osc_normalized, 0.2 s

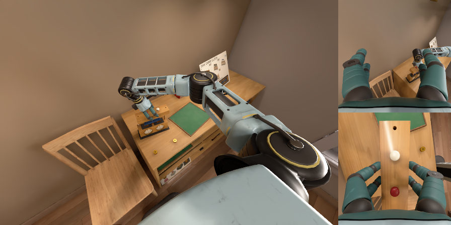R 536 -199 179, -6 -38 -92, -99 16 0, 50, tips 18 -33 130, 19 34 131, -19 33 131, -19 -33 131. L 436 198 561, 79 -60 -14, -61 -79 -1, 112, tips 19 66 131, 19 -66 131, -19 -66 131, -19 66 131. Base. Head -33 48. Camera 120 -42 673, 55 -37 -75, -55 -83 0

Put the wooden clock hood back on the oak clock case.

[0.007, 0.023, -0.076, 0.003, -0.002, -0.007, 0.36, 0.000, 0.000, 0.000, 0.000, 0.000, 0.000, 0.000, 0.000, 0.000, 0.000, 0.000, 0.000, 0.000, 0.003, 0.000, 0.000, 0.000, 0.000, -1.00, 0.000, 0.000, 0.000, 0.000, 0.000, 0.000, 0.000, 0.000, 0.000, 0.000, 0.000, 0.000, 0.000, 0.000, 0.000, 0.000, 0.000]
